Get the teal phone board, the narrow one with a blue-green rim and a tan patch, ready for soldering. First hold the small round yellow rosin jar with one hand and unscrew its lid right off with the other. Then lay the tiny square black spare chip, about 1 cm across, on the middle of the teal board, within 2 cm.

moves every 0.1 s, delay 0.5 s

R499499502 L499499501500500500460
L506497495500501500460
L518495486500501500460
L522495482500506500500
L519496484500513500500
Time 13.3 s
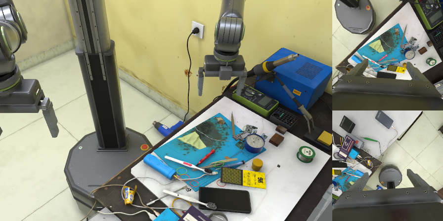C543 R422617354500600500400500499110e394588418 L537651428500600500600500501110e548588500

L516495486499517499460
L514495488499519499468
R498499502 L514496488500519499500
L515496488500518500500
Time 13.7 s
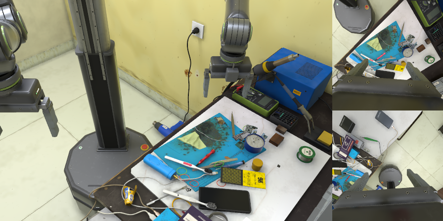C543 R422617355500600500400500499110e394588418 L544650423499600501600501497100e550587495

L515496487499518500500
L515496487499519500500
L515495488500519499500
L515495488500518499500
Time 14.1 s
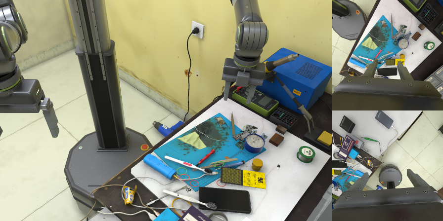C543 R422617355500600500400500499110e394588418 L551648416500600501595500469054e551586489

R498499502 L515496488500518500500
L515496488500519500500
L515496488499519499500
L515496488499518499500
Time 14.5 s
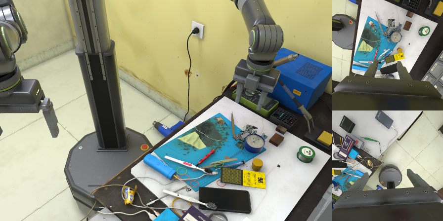C543 R422617354500600500400500499110e394588418 L558647410500600500582500443054e551585483

L515495487500518500500
L514495487500518500500
L510496491499514499500
hold
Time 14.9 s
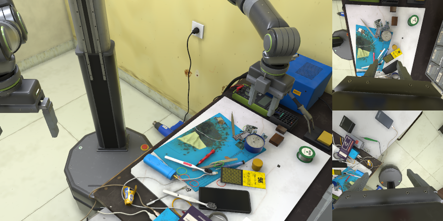C543 R422617354500600500400500499110e394588418 L566646404500600500563500422054e551585476

hold
L499498502500500500500
L499499502
R499500501
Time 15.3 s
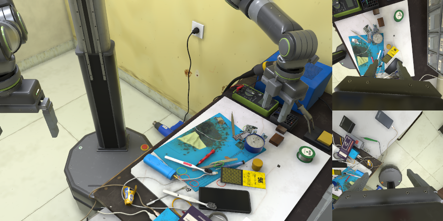C543 R422617354500600500400500499110e394588418 L572645398499600500541500409054e550585469

R499503501e500500497 L499502501e498505496
R498508501e500506498 L499507501e498511495
R498514502e500512498 L499513501e498517496
R499518502e500516498 L499518501e498521496
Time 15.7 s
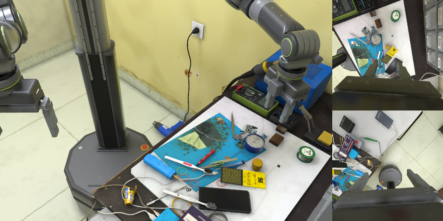C543 R422617355500600500400500499110e394588418 L572644399500600500540500408054e550585469

R499523501e500519498 L499523501e497524495
R499526501e500520499 L499525501e496525495
R499523502e500519499 L498522501e497523496
R499519502e500517498 L498518501e498522496
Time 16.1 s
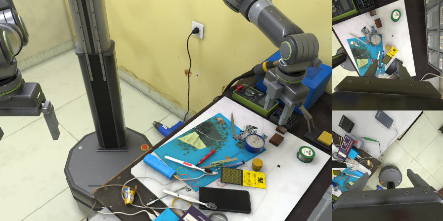C543 R422621354500600500400500499110e394592418 L572648398500600500540500408054e550589469

R498518502e500517497 L499518502e498521496
R498519502e500517498 L499519502e498521496
R499519501e500517498 L499518502e498521496
R499519501e500517497 L499518501e498521496
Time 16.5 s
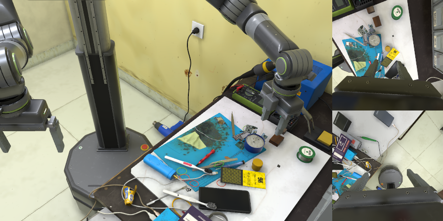C543 R422632354500600500400500499110e394602418 L572659398500600500540500408054e549599469

R499519501e500518498 L499518501e498521496
R498519502e500518498 L499518501e498522496
R498518502e500518498 L499518501e499521496
R499519502e500517498 L499518501e498522496
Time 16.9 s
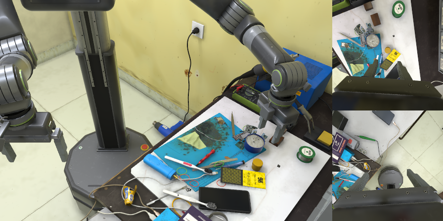C543 R422641354500600500400500499110e394611418 L572668399500600500540500408054e549608469

R499519501e500517497 L499518501e498521496
R499519501e500517498 L499519501e498522496
R499519501e500518498 L499519501e498522496
R499517502e500517497 L499516501e499520497
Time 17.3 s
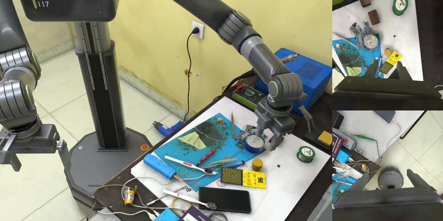C543 R422650354500600500400500499110e394620418 L572677398500600500540500408054e549617469

R499511502e500514496 L499511502e501516498
R499505501 L499505502
hold
hold
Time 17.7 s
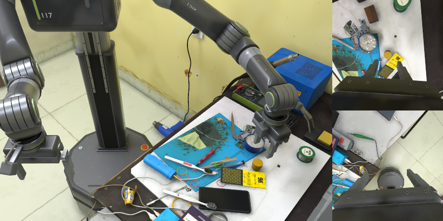C543 R422659354500600500400500499110e394629418 L572686398500600500540500408054e549626468

hold
L499499501
L499499501500500500496
L499506501
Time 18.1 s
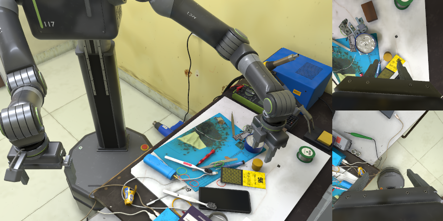C543 R422662354500600500400500499110e394633417 L572689398500600500540500408054e550630469

L498517501
L498523501
L499524501
L499520501
R499499502 L498514502
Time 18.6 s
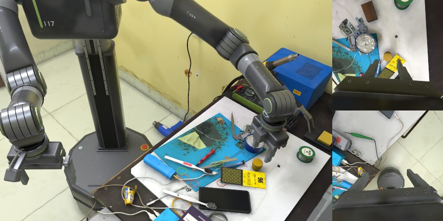C543 R422662354500600500400500499110e394633418 L572690398500600500540500408054e549630468

L498507502
hold
L500499501
hold
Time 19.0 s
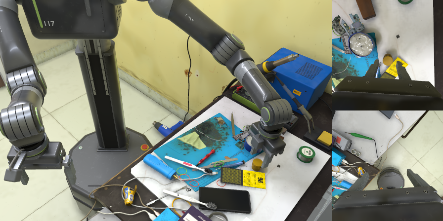C543 R422662354500600500400500499110e394633418 L572700398499600500540501408050e545635466

L499499501500500500460
L499499501500500500460
L499498501500500499460
hold
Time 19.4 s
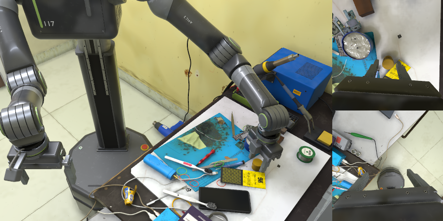C543 R422662355500600500400500499110e394633418 L572703399500600500540500408050e544636466

L499499502500500500460
L499499501500500500467
L499499501
hold
hold
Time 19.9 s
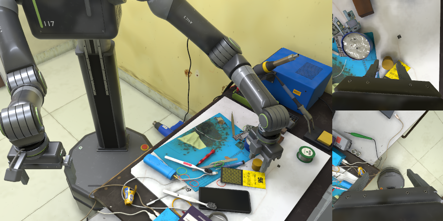C543 R422662355500600500400500499110e394633418 L572703398500600500540500408038e544636466

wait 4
L498498502
hold
hold
R499500501500499499460 L499495501
R504504500499494496460 L499482501499501500500
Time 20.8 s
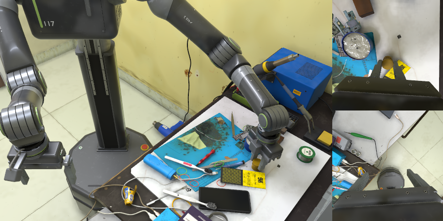C543 R422662355500600500400500499110e394633418 L572703398500600500540500408032e544636466

R508509500499488492460 L498467501499504500500
R510511501499485490500 L495458498500510500500
R510511501498485489500 L490455494500515500500
R511510500498486489500 L481460487498518499500
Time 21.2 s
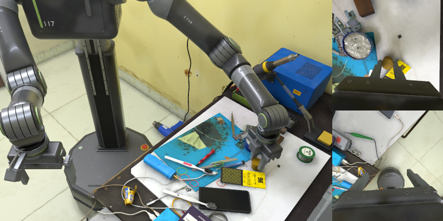C543 R422662354500600500400500498110e394633418 L572703399500600500540500408032e545636466

R511509500497486489460 L473469481497518498500
R511508501496487489470 L467480476497518497500
R511507501496487489500 L462488473497518497500
R511506501496487488500 L461493472498518497500
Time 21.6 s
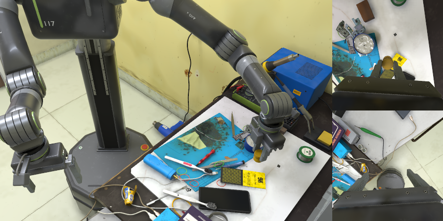C543 R426666354512599500403512480107e393635418 L570689398500600500530499405032e549631469

R511506501495488488500 L461495472499518498500
R511505501494488488500 L460495472499518499500
R511504502493488488500 L460495473499518499500
R510503502493489488500 L460495473500518500500
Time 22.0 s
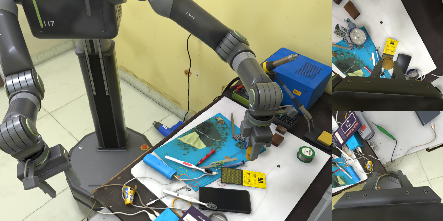C543 R432671354530595500414527457055e390638420 L556677387504600494499495400032e547632462

R510502501492490488500 L460495473500518500500
R509501500492490487500 L459495474500518499500
R509500500491491487500 L458496476500518499500
R508499500490492487500 L457495478500518499500
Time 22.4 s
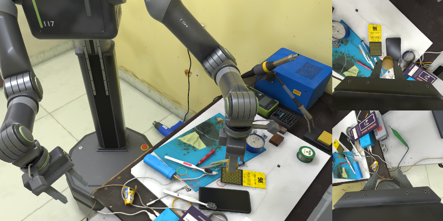C543 R437674354547588500430537440055e388642422 L539675374504600492471494405032e535639449

R507499500490493487500 L457495480500518499500
R506497499489494487500 L455495483500518499500
R505497499489494488500 L454495485500518499500
R504496498488495488500 L453495487499518500500
